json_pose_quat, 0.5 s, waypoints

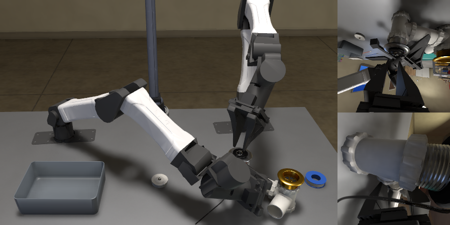R 373 255 36, -18 91 -37, -32 30 90, 39. L 329 200 133, 51 -49 -71, 69 72 0, 24. Camera 1026 -55 677, -84 9 -53, 10 99 0
{"right": {"position": [0.373, 0.255, 0.036], "rotation": [0.017, -0.188, 0.806, 0.561], "gripper": 0.039}, "left": {"position": [0.329, 0.200, 0.133], "rotation": [0.353, 0.344, 0.858, -0.143], "gripper": 0.024}}

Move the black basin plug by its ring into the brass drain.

{"right": {"gripper": 0.029}, "left": {"position": [0.329, 0.201, 0.129]}}
